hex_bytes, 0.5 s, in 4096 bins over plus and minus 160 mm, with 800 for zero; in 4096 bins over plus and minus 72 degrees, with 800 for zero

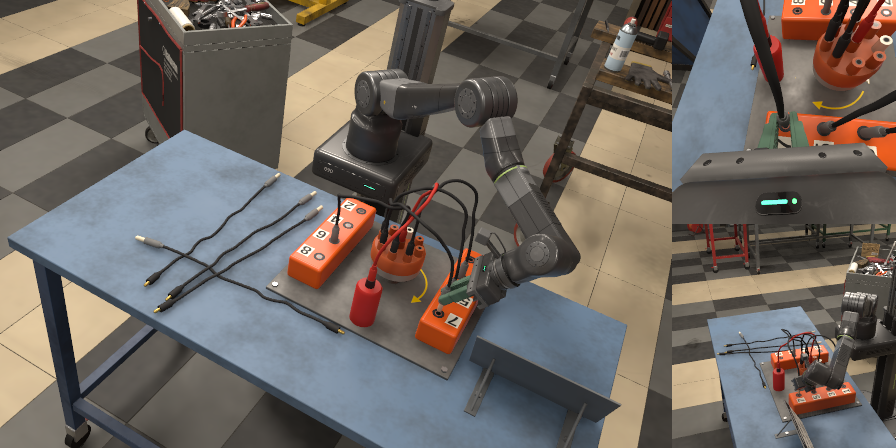R 357 902 943, -61 76 21, 32 0 95, 15. Base. Camera 1028, 9 62 78, 99 -14 0

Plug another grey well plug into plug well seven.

7827F48A07F68027F6FFB800800800
